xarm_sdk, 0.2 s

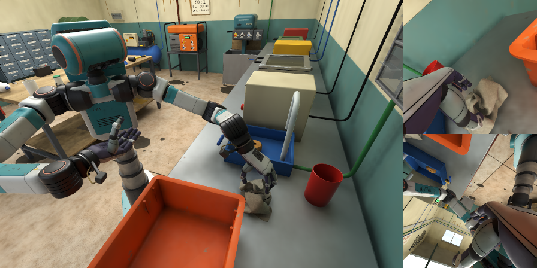R 397 86 284, -45 69 57, -53 31 -79, 92, tips 14 -6 122, 21 101 120, 4 101 123, -13 102 119, -28 99 100. L 611 440 73, 3 -4 -100, -80 -60 0, 65, tips 15 -7 122, 21 -88 123, 4 -88 123, -13 -88 119, -28 -89 104. Camera 958 120 596, -78 29 -56, 37 93 -4
right.set_servo_cartesian([396.6, 86.1, 284.2, -54.2, 12.9, 42.1])
right.set_gripper_position(844)
right.move_thumb(14.5, -6.5, 121.9)
right.move_index(21.2, 100.7, 120.0)
right.move_middle(4.3, 101.2, 122.9)
right.move_ring(-12.6, 101.8, 119.3)
right.move_little(-27.8, 99.3, 99.7)
left.set_servo_cartesian([610.9, 440.1, 73.1, -179.8, -2.9, -53.2])
left.set_gripper_position(595)
left.move_thumb(15.0, -7.4, 121.8)
left.move_index(21.0, -87.5, 122.7)
left.move_middle(4.0, -87.6, 122.8)
left.move_ring(-12.5, -88.1, 119.3)
left.move_little(-27.8, -88.7, 104.4)

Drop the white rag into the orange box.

right.set_servo_cartesian([396.9, 86.1, 284.1, -54.2, 12.9, 42.1])
right.set_gripper_position(850)
right.move_thumb(14.5, -6.6, 121.9)
right.move_index(21.2, 100.7, 120.3)
right.move_middle(4.3, 101.5, 122.8)
right.move_ring(-12.7, 101.8, 119.0)
right.move_little(-27.7, 99.6, 99.9)
left.set_servo_cartesian([612.3, 439.0, 43.5, -179.8, -2.9, -53.2])
left.set_gripper_position(594)
left.move_thumb(14.9, -7.3, 121.8)
left.move_index(20.7, -87.2, 122.7)
left.move_middle(4.0, -87.6, 123.5)
left.move_ring(-12.6, -88.0, 119.3)
left.move_little(-28.2, -89.1, 104.7)
